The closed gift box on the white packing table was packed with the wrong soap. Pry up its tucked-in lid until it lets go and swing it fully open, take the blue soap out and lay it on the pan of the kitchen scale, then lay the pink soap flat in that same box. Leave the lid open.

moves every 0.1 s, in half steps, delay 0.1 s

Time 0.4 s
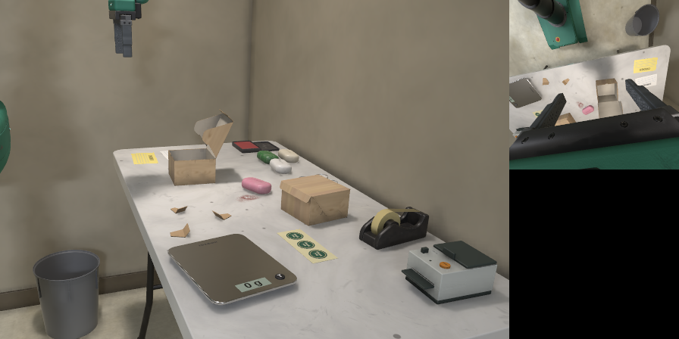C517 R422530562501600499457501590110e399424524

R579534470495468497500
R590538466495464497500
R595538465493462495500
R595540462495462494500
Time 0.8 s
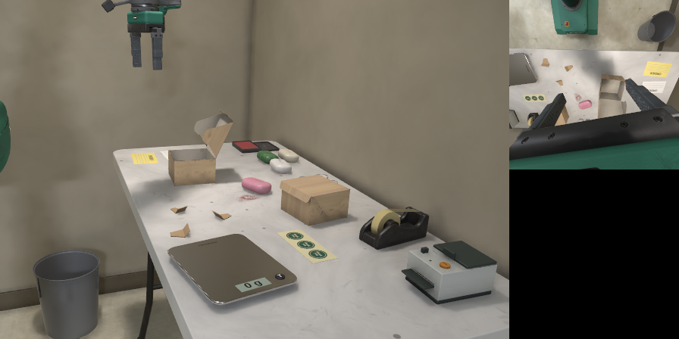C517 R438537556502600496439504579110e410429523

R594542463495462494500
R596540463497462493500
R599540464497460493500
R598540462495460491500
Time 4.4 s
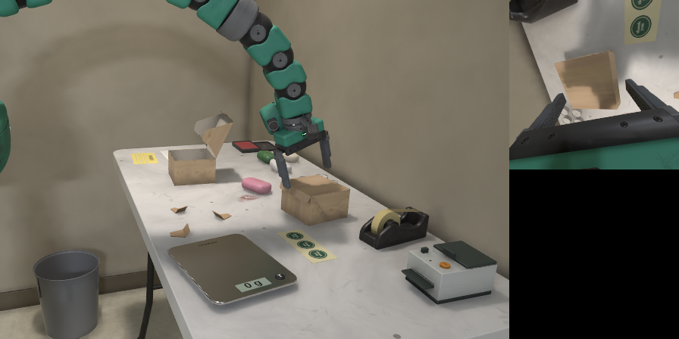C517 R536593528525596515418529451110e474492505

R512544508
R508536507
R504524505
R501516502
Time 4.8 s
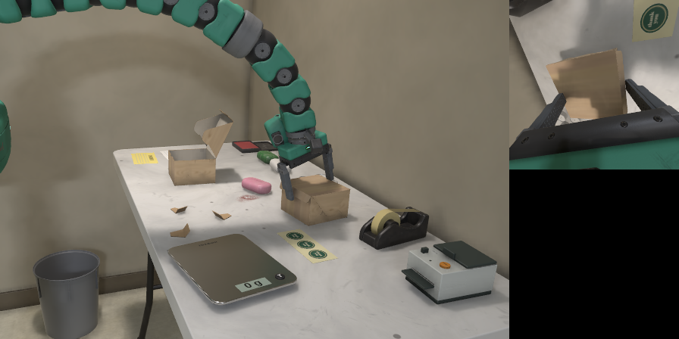C517 R538602530524596515418529451110e476502509

R499512498
R496514495
R493518495498500501493e495518504
R492520493
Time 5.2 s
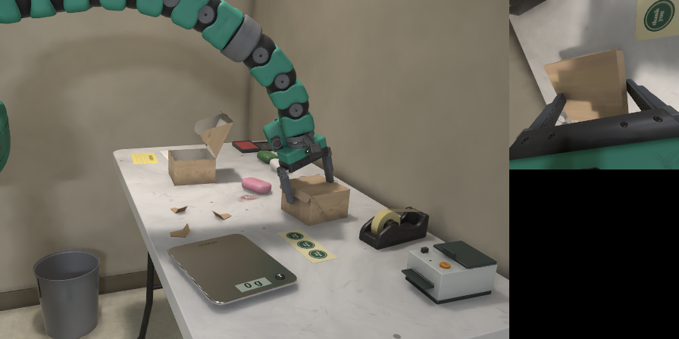C517 R539603530527595517419532451110e476502508

R491520495
R489522493496500508493
hold
hold
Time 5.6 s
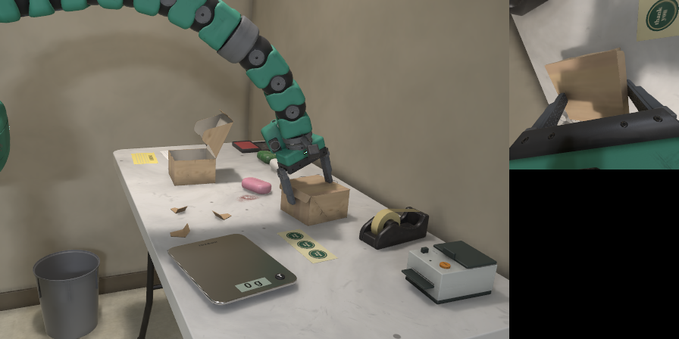C517 R539603530529594518419534452103e475502507

R492522493493500511493
hold
hold
hold
R489520493493500513493
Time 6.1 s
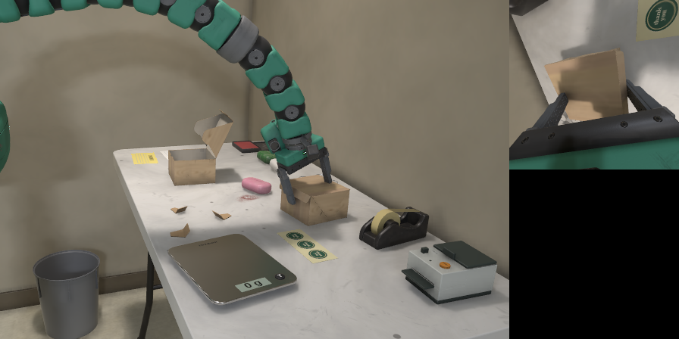C517 R538603530530594518419534452101e475502507

R487520490491500518500
R484518490488500523500
R483514488485500525500
R483512488481500531493
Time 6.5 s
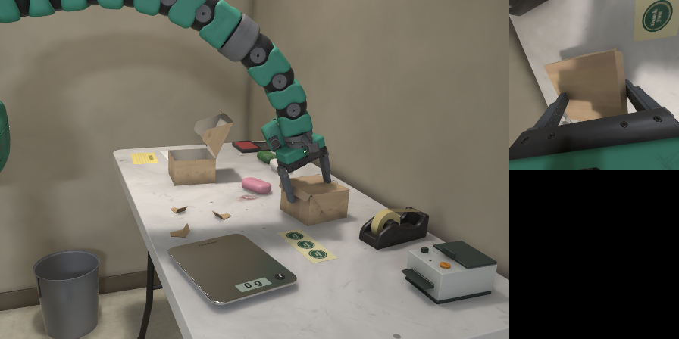C517 R538602530526595516418531451100e475502508

R484506487478500536500
R487504490478500536500
R490504490481500534500
R491502492480500532500
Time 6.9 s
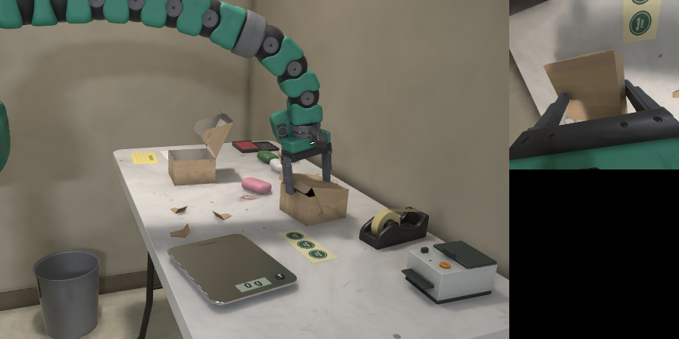C517 R537598529509599506415511449098e478507513

R492502493487500518500
R492502493497500500500
R494498492506500488500e472484500
R499492493512500480495e458486496
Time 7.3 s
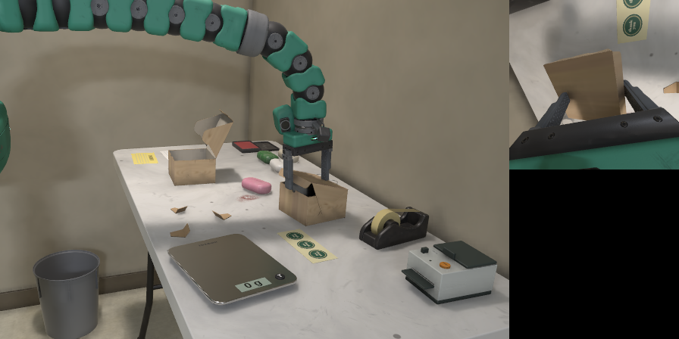C517 R536597529508600505415509449093e478507514

R501484494514500473500e453476486
R500484497511500478500e465474482
hold
R498496501
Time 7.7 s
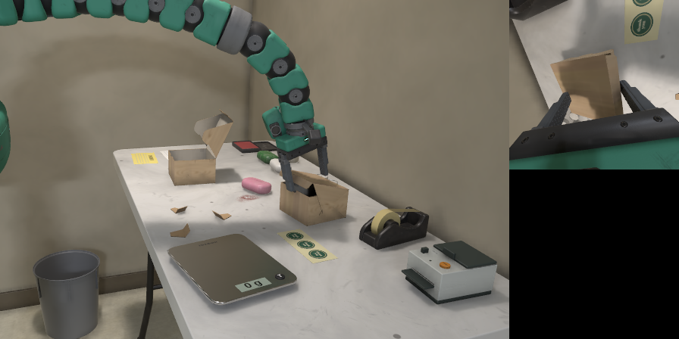C517 R536596528523596514417527451090e470502511

hold
hold
hold
R501492502507500489500
R504486502512500477500
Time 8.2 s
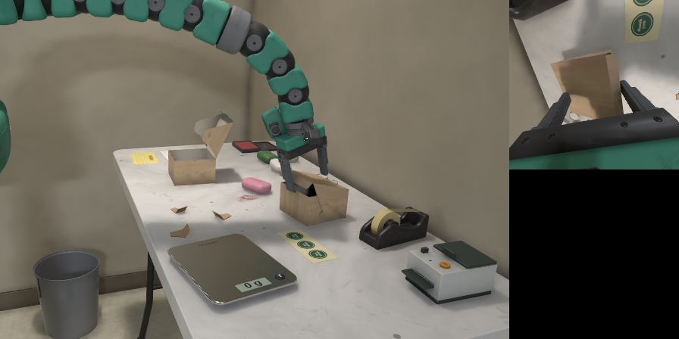C517 R536596528523596514417527450090e469501510

R504470502516500472500
R505458503517500471500e481456438
R507444505517500473500e487450433
R508438509515500477500e496452441
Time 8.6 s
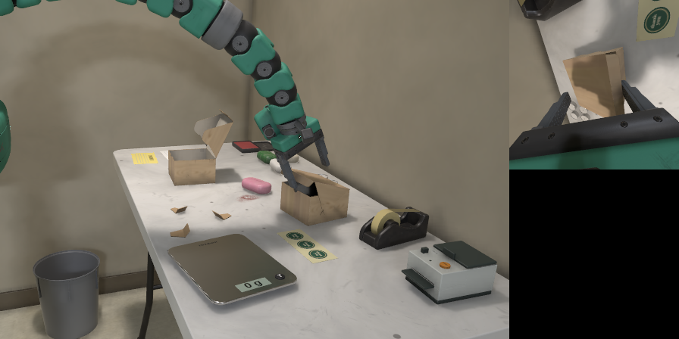C517 R537590529542587525425549455090e465492499

R516434513512498483500e502454458
R524430514507498487500
R534434519503500495500
R542438523500502503500
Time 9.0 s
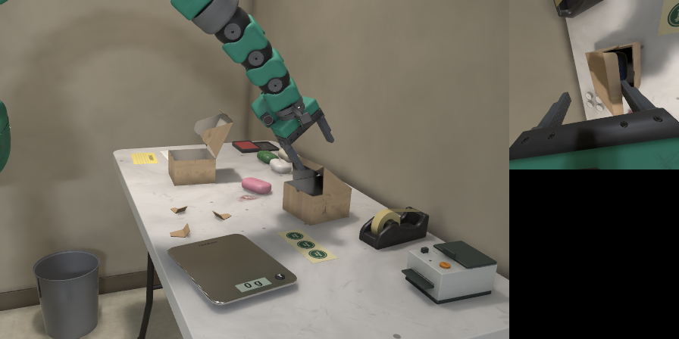C517 R542576532552580531432560458090e466484495

R551448528496500508500
R553458534495500507500
R559472538497500505500
R563480539
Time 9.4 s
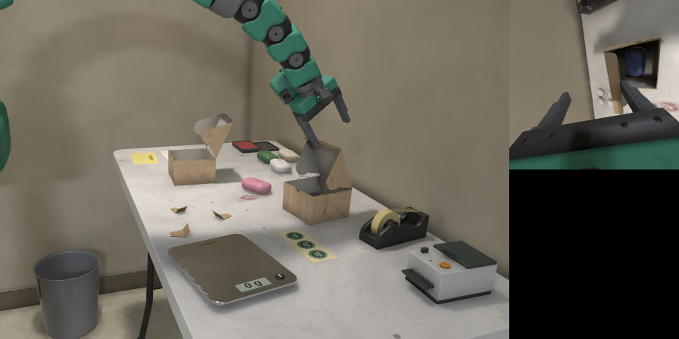C517 R551567537548583529429556458090e469483504

R561494538
R557502536
R549510529502500496500e533568515
R542516523e531562503
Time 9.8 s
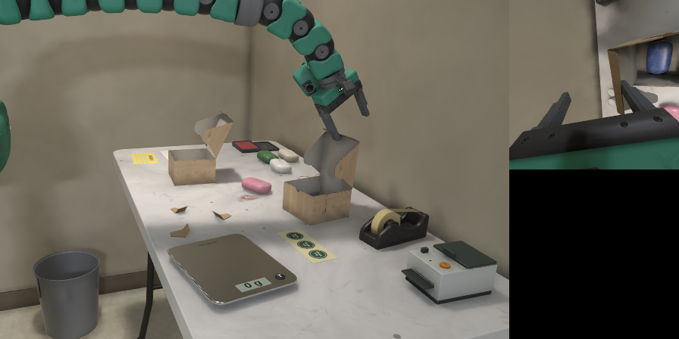C517 R565565546547584528428554457090e478499514

R534512516503500495500e524556501
R520514512e514550499
R504496499502500496500
R484486487502500499497
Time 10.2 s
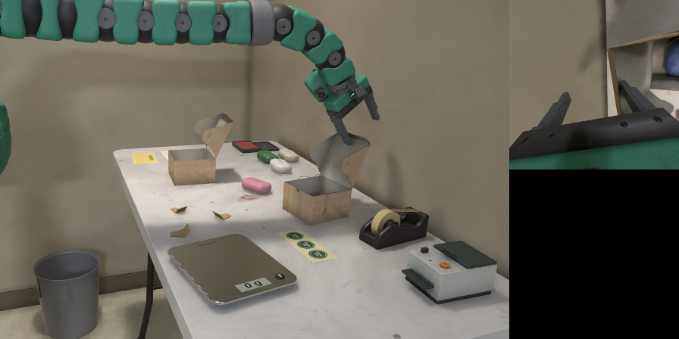C517 R571568550548583529429556457090e481508515

R461472475500500503500
R445470467495500507495e468414492
R433478462490500516500e472436494
R428490458485500525494e482456497
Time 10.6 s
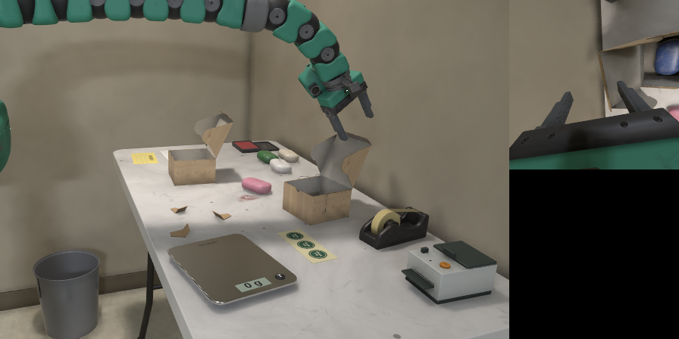C517 R564565545547583529428555457082e477495513

R428500455481502531500
R432508457480502532496
R439528462481502534500
R447550466482500532500
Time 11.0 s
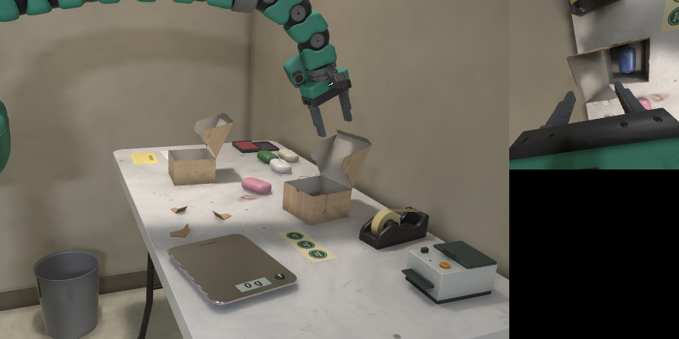C517 R550565537530593519420536452072e473487512

R463574476483500527500
R480588488486500521500
R491590492490500516500e524608514
R495580497493500513500e524594504
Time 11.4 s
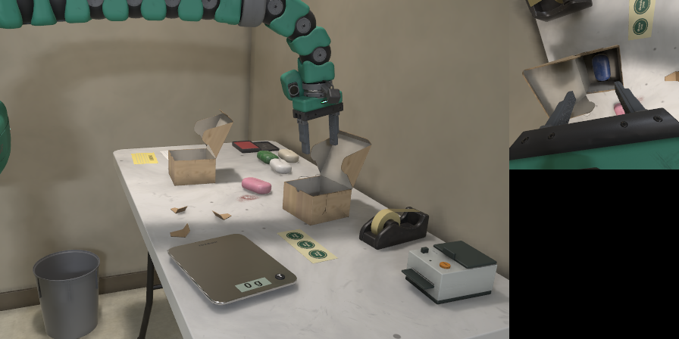C517 R542582532510599507415512449072e478505516

R496558498496500508500
R499534498498500504500
R497520500e509512495
R500502500500500500500
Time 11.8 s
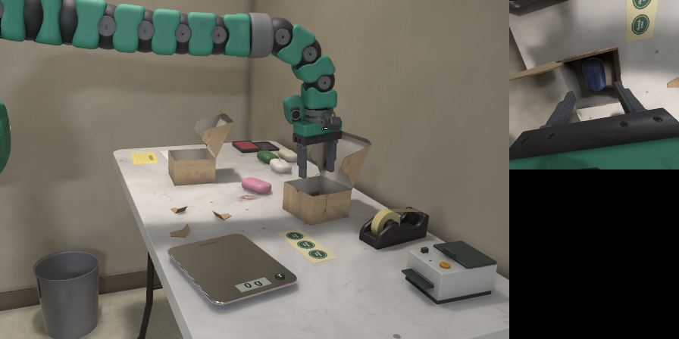C517 R542593532505600503415506449072e481514515

hold
hold
R499510498502498499496
R499526498502498499495
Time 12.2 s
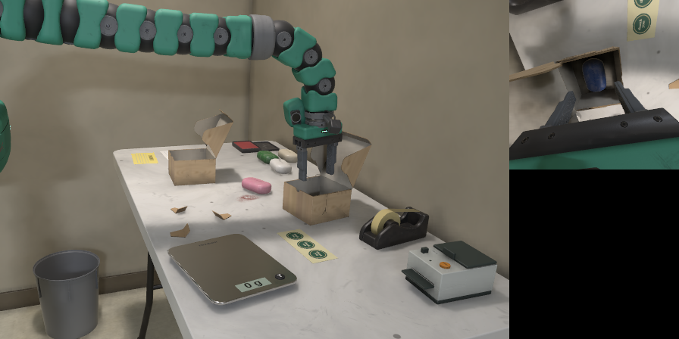C517 R542594532505600503415506448072e482514515

R500550500502498499500
R501564502e510534490
R503570500e515540483
R503562500e512548483
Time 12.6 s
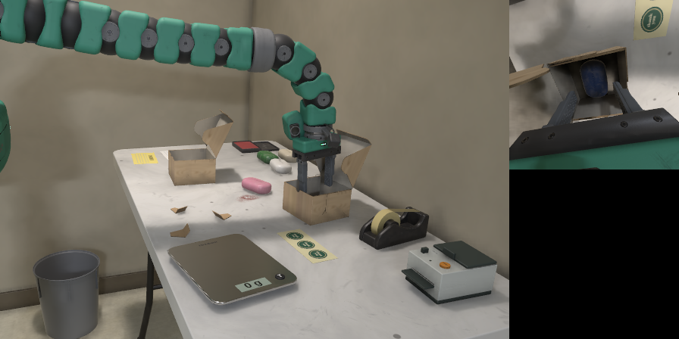C517 R542605532506600504415507447067e484522513

R501548502
R500528500502500499493
R498514501
R500506500
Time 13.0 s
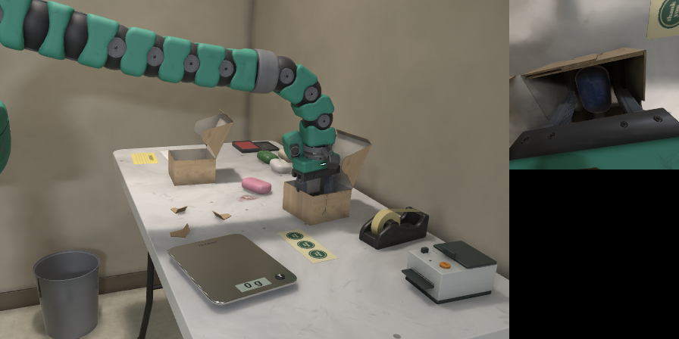C517 R543614533506600504415507447061e484530511

R500500500500500500493
hold
R500498500500500500493
hold
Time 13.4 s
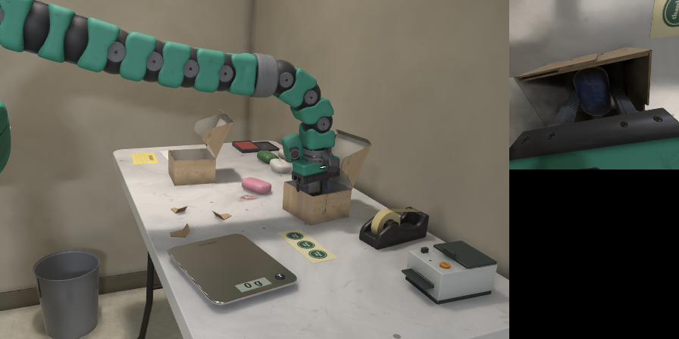C517 R543615533506600504415507447056e484532511

R499498498502500499493
hold
hold
hold
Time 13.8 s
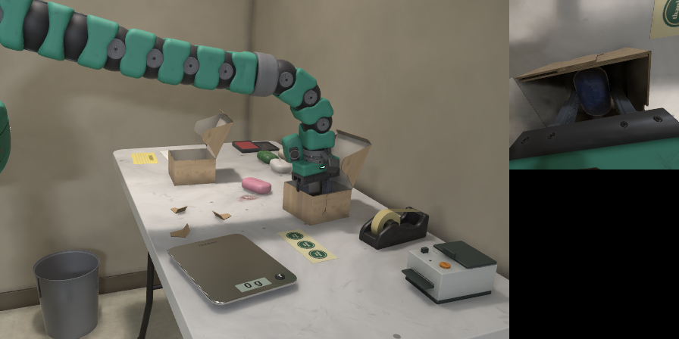C517 R543615532507600505415508448055e484530511

R498482501
R498464501
R500436500
R500414497
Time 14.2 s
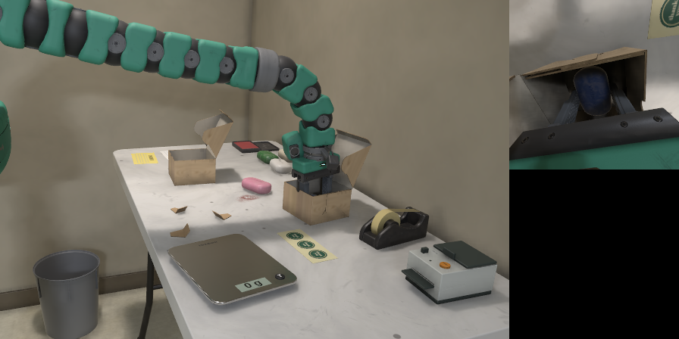C517 R543612533506600505415508447055e484526511

R491398492
R479400484498500501500e484394505
R461430465e472410497
R447468447e465428482
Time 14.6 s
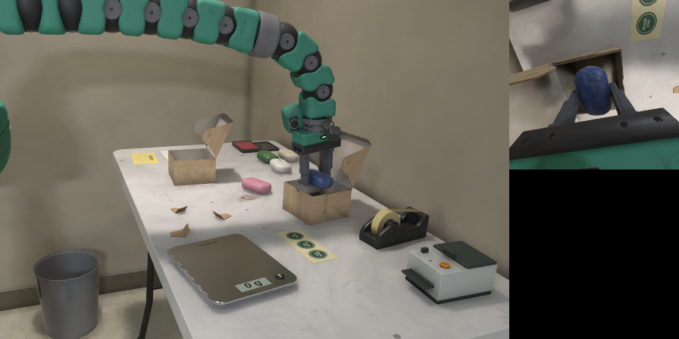C517 R541594531507600505415509447055e483505511

R438490429e469436461
R433494420e474438439
R434496409
R437494407498500501500
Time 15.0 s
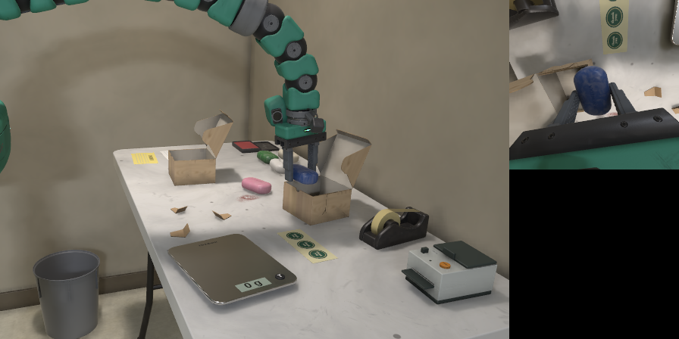C517 R529591518507600505415508447055e477490503

R440494407
R438498404
R440496407
R442500406
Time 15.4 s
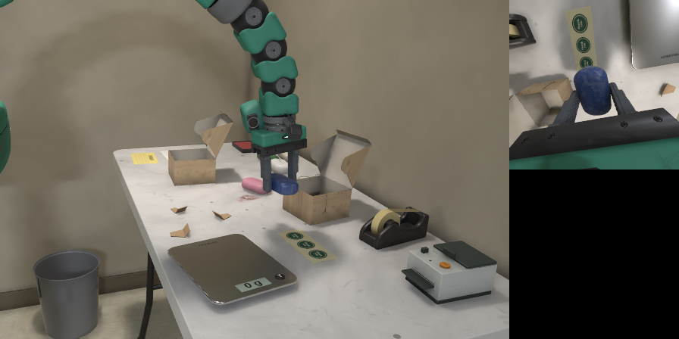C517 R516590499507600504416509447055e473480484

R441500404
R442508406
R441516408
R443528410
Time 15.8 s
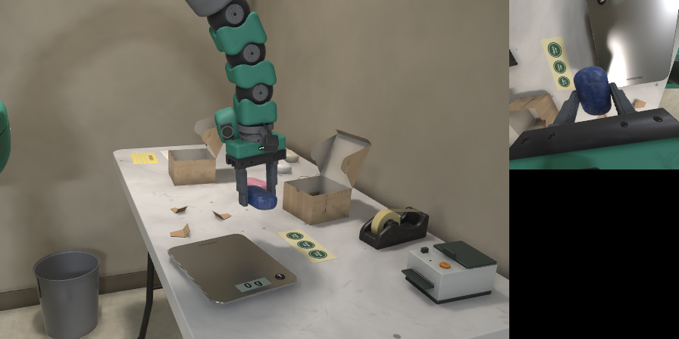C517 R505592480507600504416508447055e469476465

R447540419
R457552437501500502500
R470550457
R484538477
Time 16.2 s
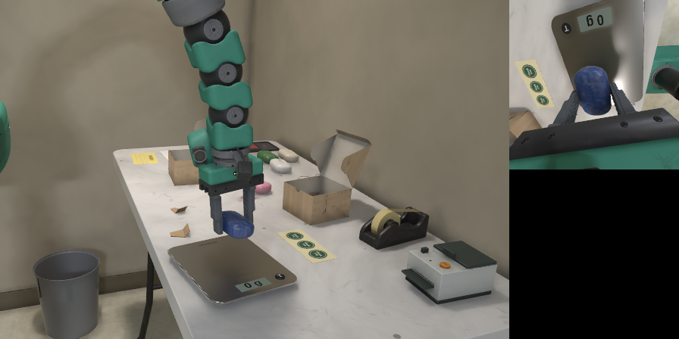C517 R494600463507600504415508447055e467480450

R491522489
hold
hold
hold
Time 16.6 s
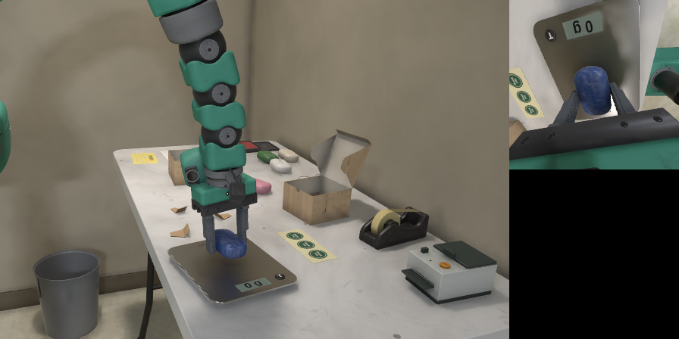C517 R492606460506600505415508447055e468485448

R498510501
R498520501
R498522501
R499516498500500500521
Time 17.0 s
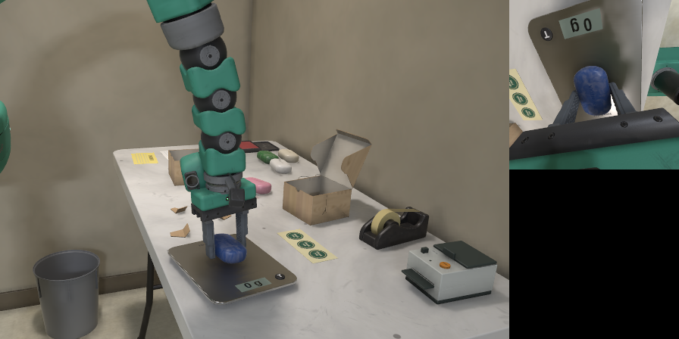C517 R492609460506600504415507447055e469487448

R500508500
R502502499
hold
R500498500
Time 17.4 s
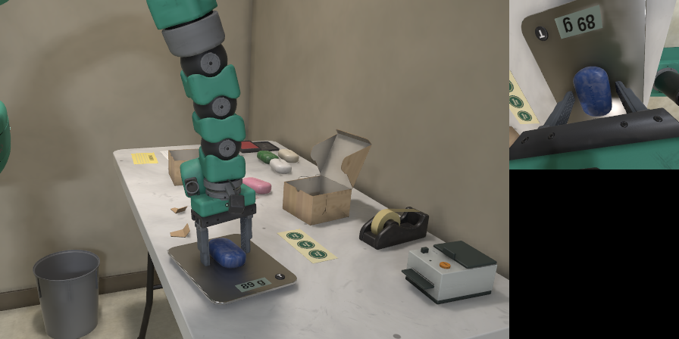C517 R492612460506600504415507447076e470490448

hold
hold
hold
hold
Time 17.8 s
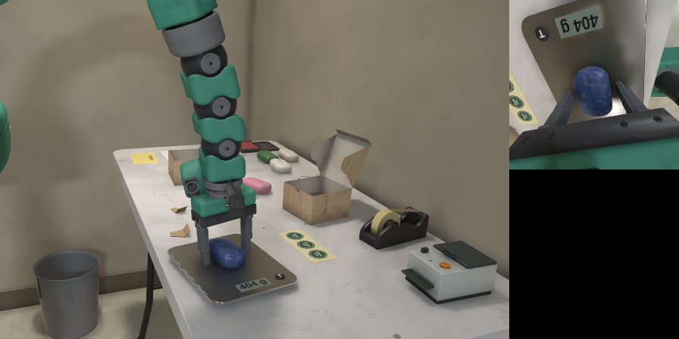C517 R492612460506600504415507447076e470490448

hold
hold
hold
hold
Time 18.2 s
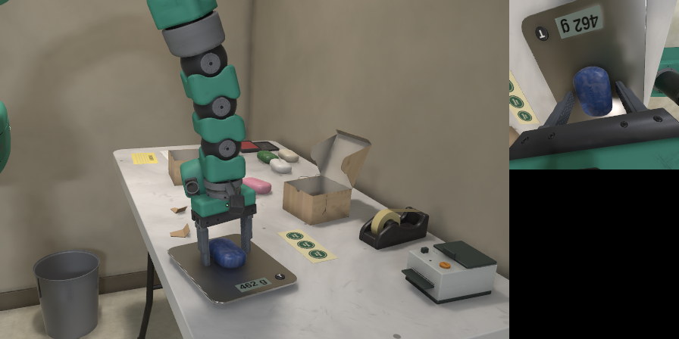C517 R492612460506600504415507447076e470490448

hold
hold
hold
R500494500
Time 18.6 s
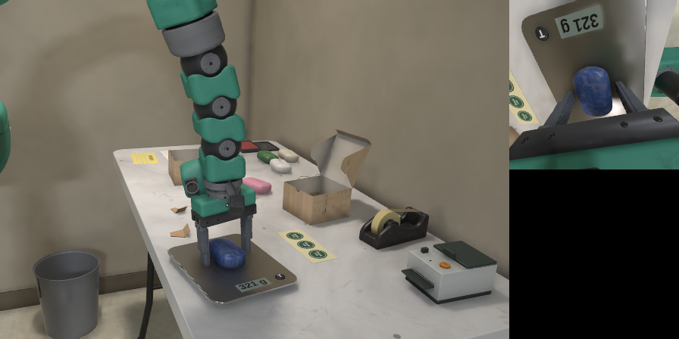C517 R492612460506600504415507447076e470490448

R500482500
R500466500
R500442503
R500426510
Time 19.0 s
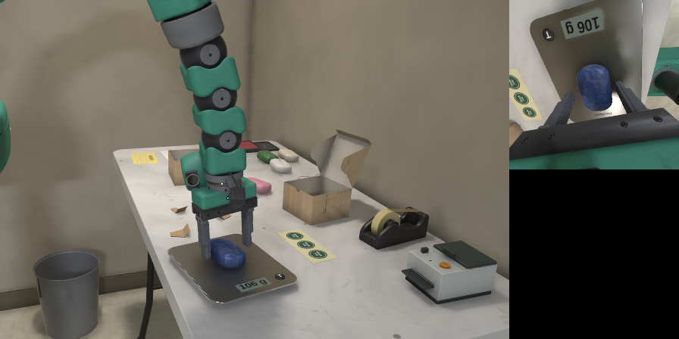C517 R493605460507600504415508447076e468484448

R502422532500498500500
R508428558500496500500
R514452584500494500500
R517476597500494503500
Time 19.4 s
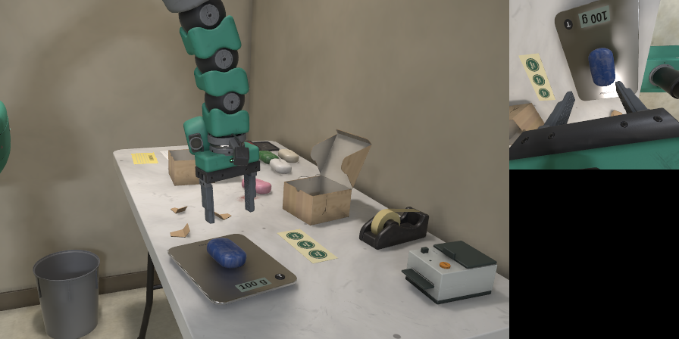C517 R494592469507600504417508446076e465474452

R516492605500494503500
R517496604500494500500
R519496606500492497500
R517498604502492499500
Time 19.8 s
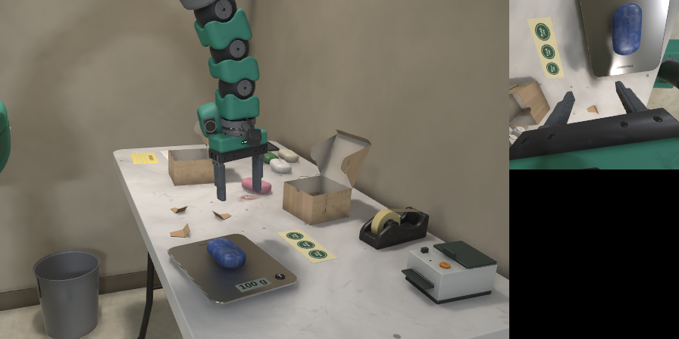C517 R497590491506600504419507442076e467473470

R515500604500494500500
R519498606500494500500
R519498606502492499500
R516496605502492499500
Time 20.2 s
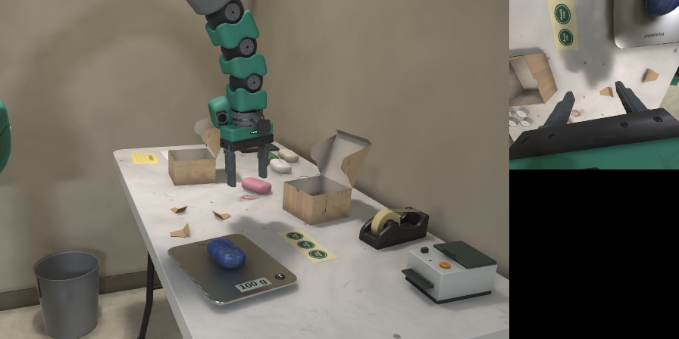C517 R501590513505600504422506438076e467476490

R516498603502494499500
R516500603500494497500
R516502603499494498500
R517504604502494499500
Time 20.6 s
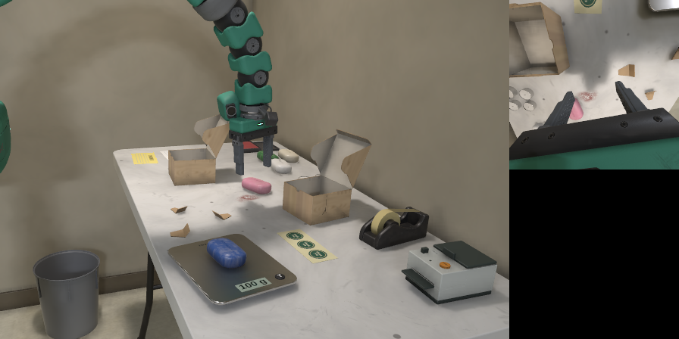C517 R505591538505600504425507434076e465481514

R516512603502494499500
R516516600502494499500
R514526587499494498500
R513534570
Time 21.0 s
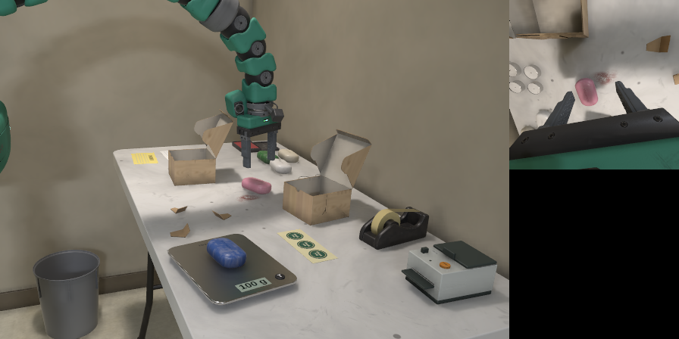C517 R508594558504600504428506431076e463492532

R506534546502498499500
R504524525
R501514507
hold
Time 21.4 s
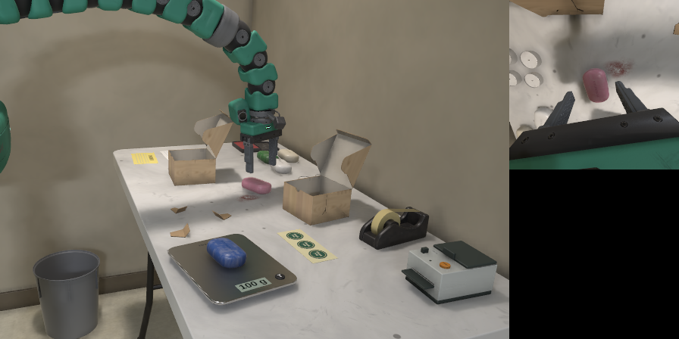C517 R509600565504600505429506430076e463499538

R500496497
hold
hold
hold
